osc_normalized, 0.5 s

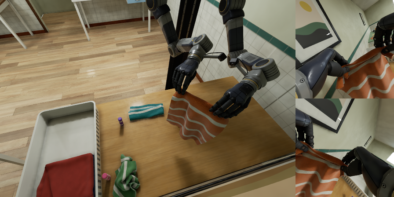R 620 -8 1293, 56 -12 -82, 70 -45 55, 3, tips 15 38 124, 22 57 126, 4 56 127, -12 50 122, -27 51 110. L 697 114 1294, 34 -47 -81, -70 45 -56, 1, tips 16 -37 125, 23 -53 127, 4 -53 126, -12 -47 121, -28 -49 109. Base. Camera 1006 -88 1733, -58 -12 -80, -18 98 -1

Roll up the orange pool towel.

[0.000, 0.000, 0.000, 0.000, 0.000, 0.000, 1.00, 0.000, 0.000, 0.000, 0.000, 0.000, 0.000, 0.000, 0.000, 0.000, 0.000, 0.000, 0.000, 0.000, 0.000, 0.000, 0.000, 0.000, 0.000, 0.000, 0.000, 0.000, 1.00, 0.000, 0.000, 0.000, 0.000, 0.000, 0.000, 0.000, 0.000, 0.000, 0.000, 0.000, 0.000, 0.000, 0.000, 0.000, 0.000, 0.000, 0.000]
